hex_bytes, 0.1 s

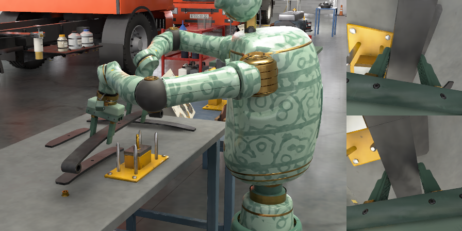R -138 475 1833, -20 98 8, -90 -22 37, 50. L -233 483 1599, -19 98 7, -91 -20 35, 50. Base. Camera 619, 0 25 97, 100 0 0

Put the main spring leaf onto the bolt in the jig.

7FF7BD7F7800800800A288047C280580A8017F7A26800800800
